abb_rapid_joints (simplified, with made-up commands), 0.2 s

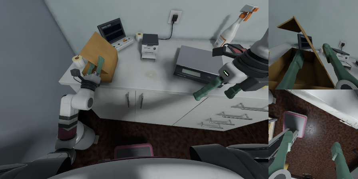R joints 7 131 125 -51 75 -151, 271 -288 156, 0 0 -100, 0 -100 0, 100. L joints 7 15 122 -162 22 32, 522 157 123, 95 -19 26, -30 -82 49, 50. Torso joints 685. Camera 123 -5 423, 58 -4 -81, -7 -100 0
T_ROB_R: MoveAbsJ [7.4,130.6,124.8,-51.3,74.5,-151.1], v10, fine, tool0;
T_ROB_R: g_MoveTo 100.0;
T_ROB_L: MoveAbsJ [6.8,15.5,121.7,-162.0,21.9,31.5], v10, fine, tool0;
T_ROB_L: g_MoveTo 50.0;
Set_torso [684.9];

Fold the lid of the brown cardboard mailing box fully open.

T_ROB_R: MoveAbsJ [7.4,130.5,124.8,-51.4,74.5,-151.1], v10, fine, tool0;
T_ROB_L: MoveAbsJ [5.9,8.7,119.2,-161.9,18.3,32.1], v150, fine, tool0;
T_ROB_L: g_MoveTo 10.0;
